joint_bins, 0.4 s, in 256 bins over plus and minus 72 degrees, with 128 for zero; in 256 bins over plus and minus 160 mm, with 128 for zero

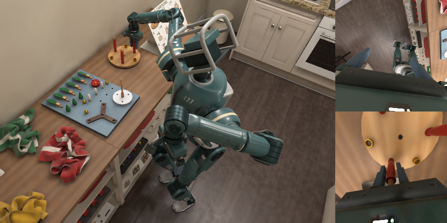R joints 65 123 -96 78 -69 67 -87, 74 -725 84, 0 1 -100, 60 -80 -1, 29. L joints -5 133 38 98 -41 106 -147, 333 303 449, 0 0 -100, 0 -100 0, 110. Torso joints 426. Base. Camera 581 668 1232, -32 -54 -78, -90 43 8

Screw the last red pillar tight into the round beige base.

137 129 127 128 121 133 51 68 128 128 128 128 128 128 128 255 127 128 128 128
